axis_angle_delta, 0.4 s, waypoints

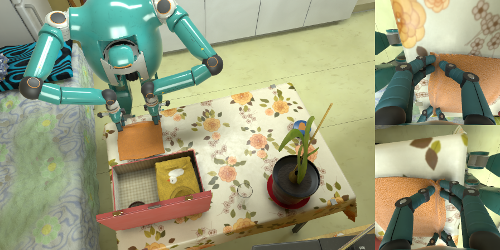R 314 -81 18, 1 0 -100, -100 0 -1, 8, tips 0 -13 145, 12 12 146, -12 12 146. L 316 97 18, 2 -1 -100, 100 0 2, 7, tips 0 12 145, 12 -11 146, -12 -12 146. Base. Camera 1206 162 1290, -55 6 -84, 18 98 -5

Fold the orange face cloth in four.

right position: 0.5 -0.1 -0.3; rotation: -0.85 -0.48 -0.21 0.1; gripper: 0.2; thumb: 0.0 0.2 0.0; index: 0.0 -0.1 0.0; middle: 0.0 -0.5 0.1
left position: 0.4 0.0 -0.2; rotation: -0.69 -0.47 0.55 0.1; gripper: 0.0; thumb: 0.0 -0.6 0.0; index: 0.0 0.6 0.0; middle: 0.0 0.6 0.0
base: 0.0 0.0 0.0
